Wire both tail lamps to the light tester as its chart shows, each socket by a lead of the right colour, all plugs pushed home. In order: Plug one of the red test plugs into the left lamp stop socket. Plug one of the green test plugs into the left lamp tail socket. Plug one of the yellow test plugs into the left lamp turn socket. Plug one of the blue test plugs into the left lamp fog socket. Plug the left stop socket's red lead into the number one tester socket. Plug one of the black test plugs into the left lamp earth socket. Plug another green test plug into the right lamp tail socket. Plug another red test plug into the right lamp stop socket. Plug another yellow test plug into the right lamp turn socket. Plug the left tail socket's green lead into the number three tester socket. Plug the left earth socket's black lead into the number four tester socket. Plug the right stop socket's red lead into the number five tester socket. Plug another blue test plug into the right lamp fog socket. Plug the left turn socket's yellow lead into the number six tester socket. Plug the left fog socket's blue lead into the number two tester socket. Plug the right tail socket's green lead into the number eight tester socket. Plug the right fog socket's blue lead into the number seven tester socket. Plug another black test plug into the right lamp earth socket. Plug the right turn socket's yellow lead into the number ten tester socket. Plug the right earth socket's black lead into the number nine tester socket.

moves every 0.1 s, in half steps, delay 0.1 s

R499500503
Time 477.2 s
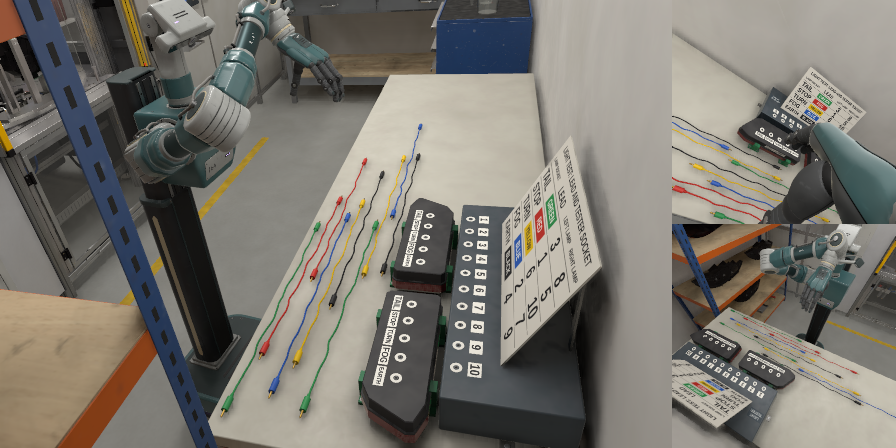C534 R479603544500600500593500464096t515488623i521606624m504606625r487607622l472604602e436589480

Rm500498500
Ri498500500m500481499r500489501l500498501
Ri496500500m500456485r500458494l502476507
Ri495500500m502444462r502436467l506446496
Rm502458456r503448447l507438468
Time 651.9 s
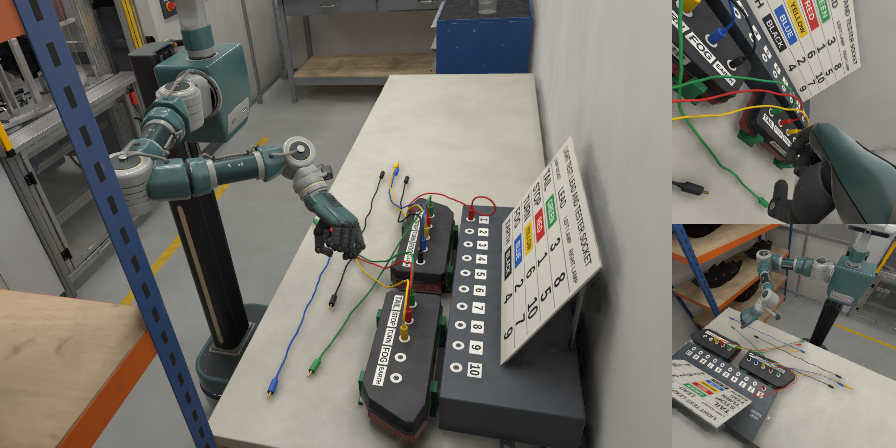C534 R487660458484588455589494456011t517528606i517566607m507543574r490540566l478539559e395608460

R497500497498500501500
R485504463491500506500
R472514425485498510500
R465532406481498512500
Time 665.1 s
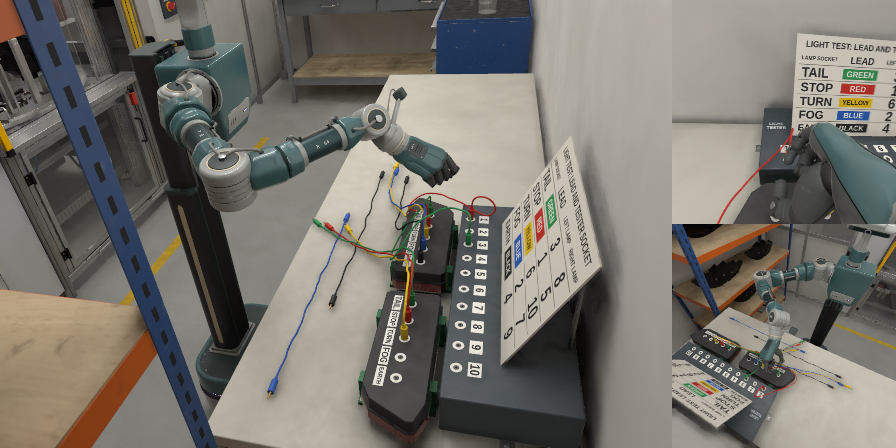C534 R545650525530585542584498445010t517529607i518565607m507544574r490540565l479539559e440616472

R475510626501490502500e544512530
R475510626501488502500
R477510625500488500500
R477508625502488499500
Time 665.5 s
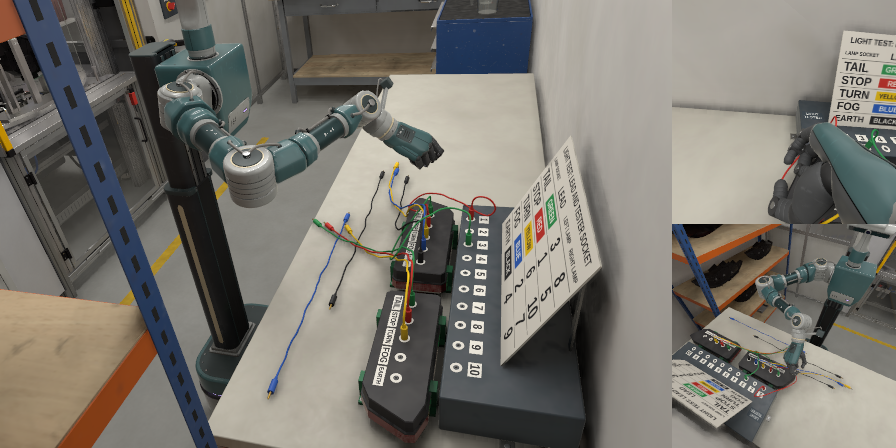C534 R541652548526585545587499451010t517529607i518565607m507544574r490540566l479539559e447619477

R477510625502488499500e552514550
R476512624500488500500e555510558
R477518621500488500500e552516561
R479540605500488500500e540530557
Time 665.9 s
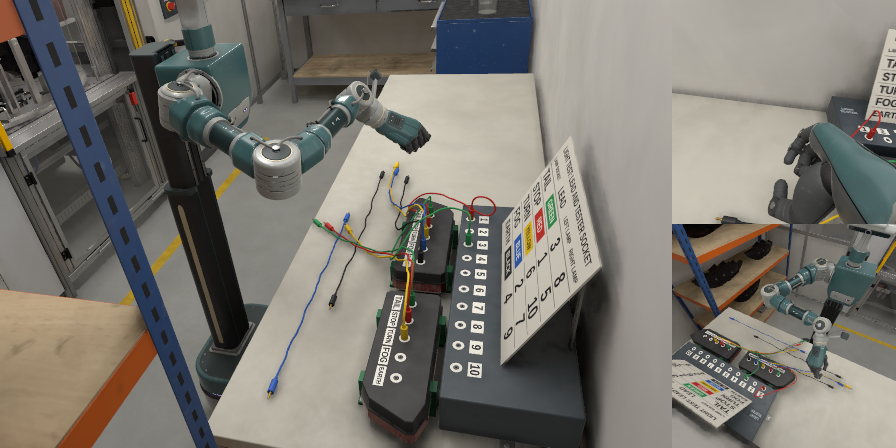C534 R535655577522585548592499460010t517529607i518565607m507544574r490540566l479539559e461623491

R484564584501488502500e522542545
R488582552503488501500e505546528
R495592526502490499500e489550511
R497596508502492499500e482550503
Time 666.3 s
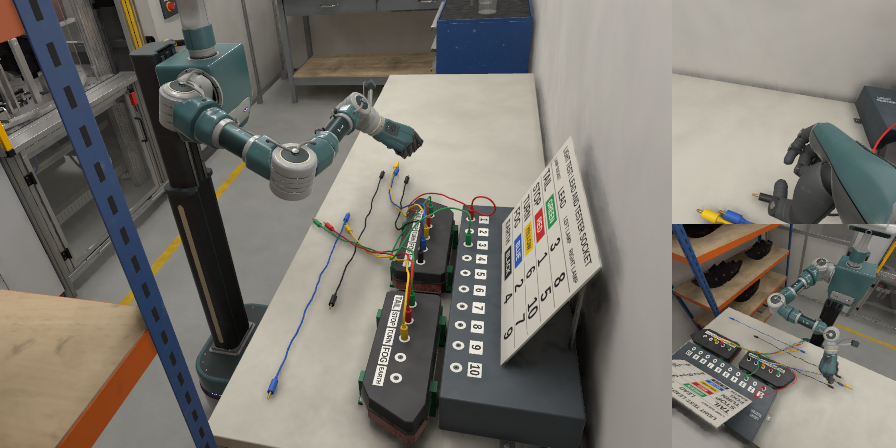C534 R533671590517585550595500468010t517529607i518565607m507544574r490540566l479539559e464632498

R499594503500492500500e483546505
R498586501e483542505
R498572501499496498500e486536508
R498544501e491520504
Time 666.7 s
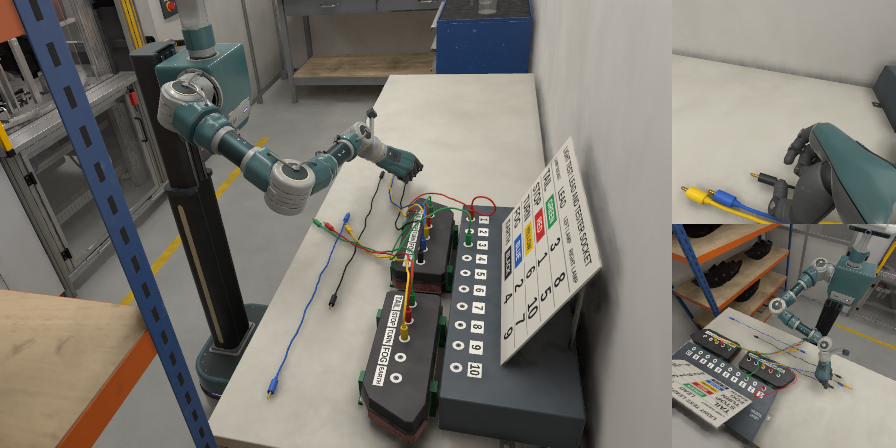C534 R533687590515585551596500472010t517529607i518565607m507544574r490540566l479539559e461639499

hold
hold
hold
R507514519501498502500t500501499i500499500
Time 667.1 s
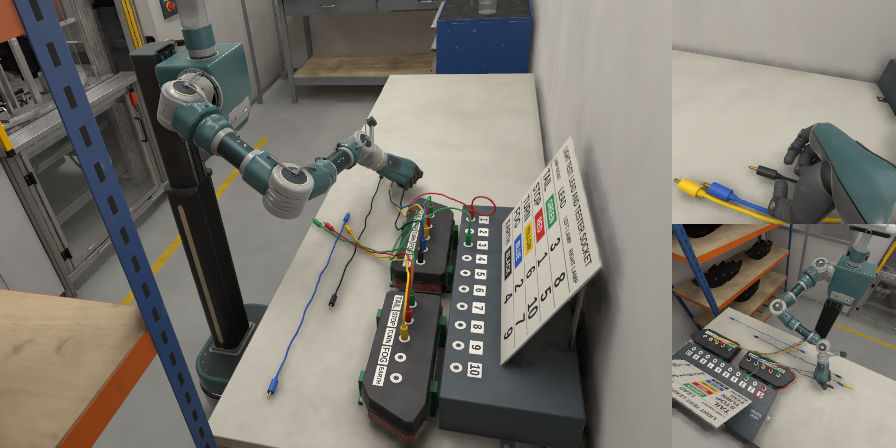C534 R533691590516585551596499472010t517529607i518565607m507544574r490540566l479539559e460642500

R513528533501496502500t500505498i500496499m500500499r500500499l500500499
R511534534500496500500t500501500i500499500m499500500r500500501l501500500
R508528520t501505498i501495498m500500498r500500499l500501499
R501516508t500500501i500500501m500500501r500500501l500500501
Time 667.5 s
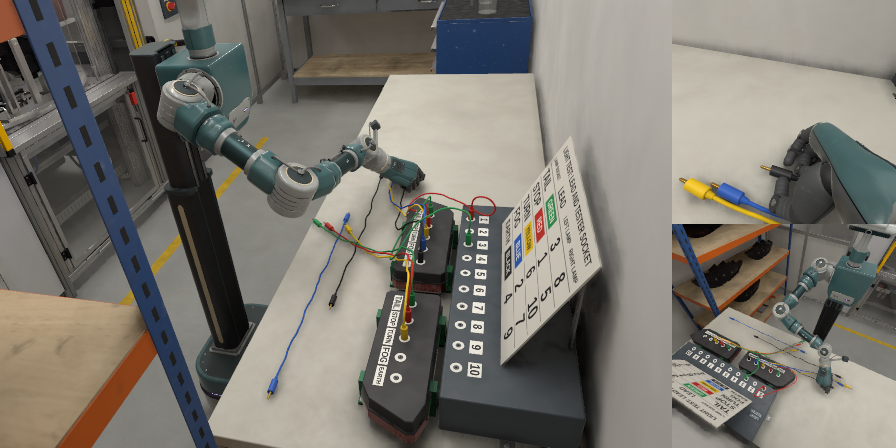C534 R535697595514585551597500475006t518531606i518563607m506544574r490540565l479539559e462644504

Rt500501500i500498500m500500501l500501500
R497510503501500502500t499498501i499502501l501500501
Rt499497501i499502501
Rt499497502i499502502
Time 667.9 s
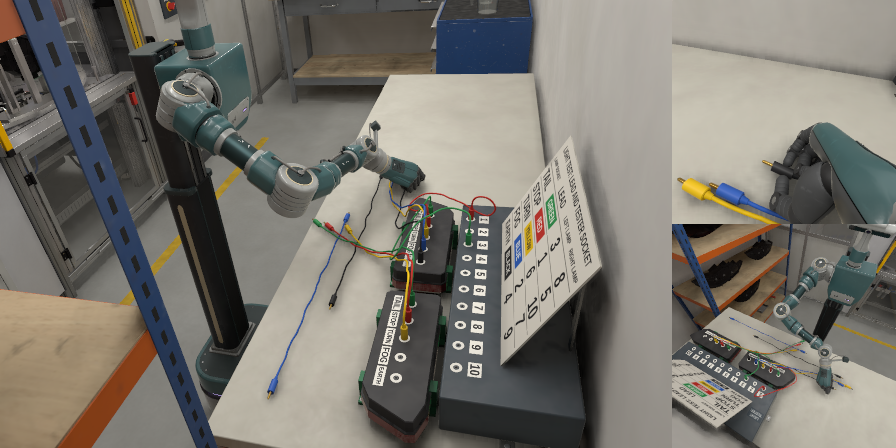C534 R536697595514585551597499475004t518533605i518561606m506544574r490540566l479539559e462645506

Rt499503501i500497501
hold
Ri500496501
Rt500499501i500500501
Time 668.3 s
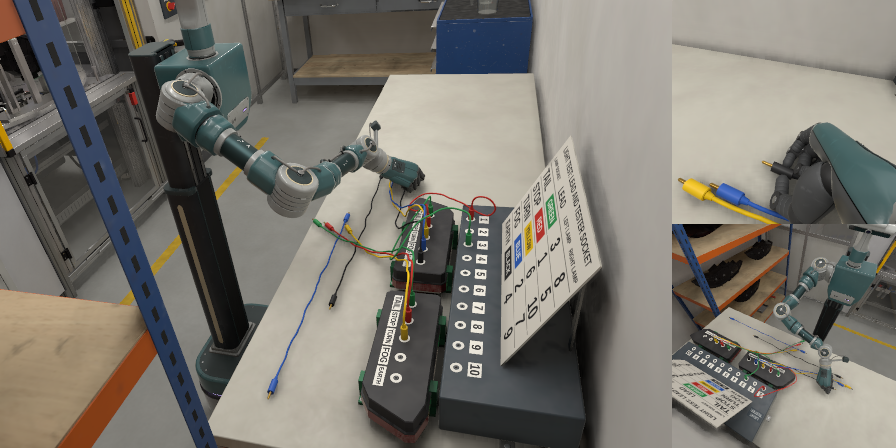C534 R536697595514585551597499475002t518534606i518560607m506544574r490540566l479539560e462645506

Rt500505497i501494497m500500499r500500499l500500499
R496512501t501513493i502488493m500500497r500500497l500500497
Rt501518490i503484490
Rt502517491i503485491m500500497r500500497l501500497
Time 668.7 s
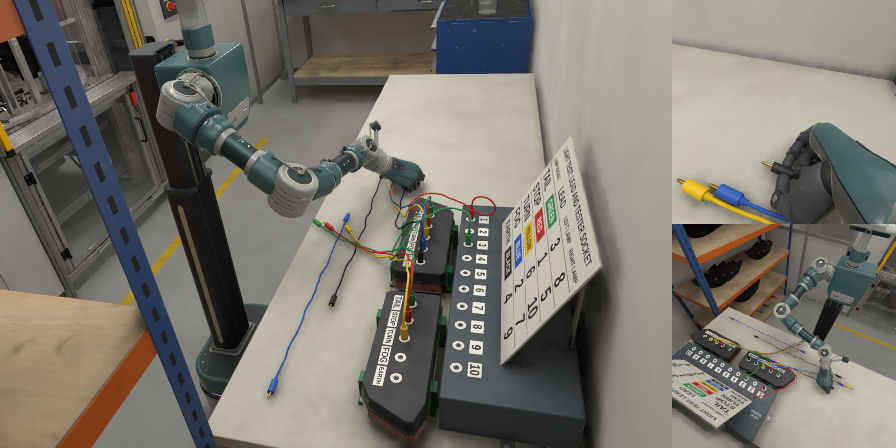C534 R536697595514585551597499475000t518536605i519557606m506544571r490540564l479539557e462645506

Rm500500497r500500497
Rm500500497l501501498
Rm500500497r500500497l500500498
Rm500500497l500500498
hold
